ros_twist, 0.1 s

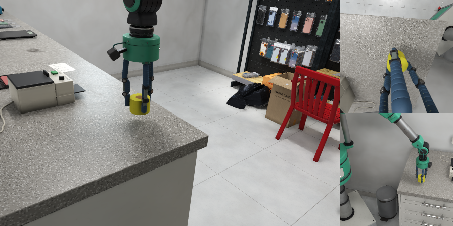R 526 602 62, -1 0 -100, 0 -100 0, 58. Camera -241 453 422, 89 7 -45, 11 -99 7

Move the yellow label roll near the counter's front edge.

twist: {linear: {x: 0.127, y: -0.033, z: -0.071}, angular: {x: 0.00, y: 0.00, z: 0.00}}
gripper: {position: 0.048}
